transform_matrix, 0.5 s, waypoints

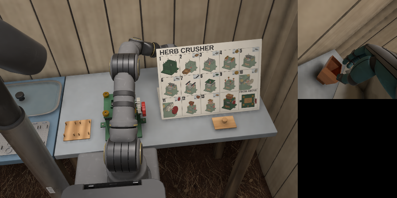R 608 -222 117, 7 -45 -89, 20 -87 46, 26, tips 12 20 105, 18 58 105, 3 59 105. Base. Camera -373 -85 956, 66 0 -75, -6 -100 -5
matrix: 0.977 0.200 0.072 0.608 0.210 -0.867 -0.452 -0.222 -0.028 0.457 -0.889 0.117; gripper: 0.026; thumb: 0.012 0.020 0.105; index: 0.018 0.058 0.105; middle: 0.003 0.059 0.105
base: 0.000 0.000 0.000

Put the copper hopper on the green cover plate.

matrix: 0.977 0.196 0.081 0.611 0.211 -0.870 -0.446 -0.251 -0.016 0.453 -0.892 0.061; thumb: 0.013 0.021 0.104; middle: 0.003 0.058 0.105
